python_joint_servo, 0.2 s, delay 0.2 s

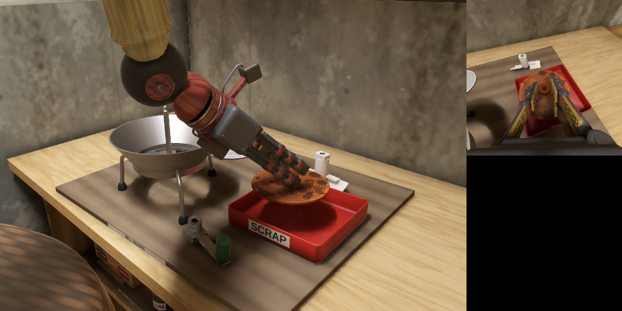R joints 3 -4 66 101 -132 37 -17, 555 -147 112, 59 -48 -66, -63 -78 1, 26. Torso joints 259. Camera -39 -300 405, 84 35 -40, 38 -93 -2
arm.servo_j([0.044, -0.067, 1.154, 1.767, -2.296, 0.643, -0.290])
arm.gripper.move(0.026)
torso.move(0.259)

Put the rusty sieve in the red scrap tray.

arm.servo_j([0.063, 0.037, 1.246, 1.650, -2.370, 0.696, -0.196])
arm.gripper.move(0.014)
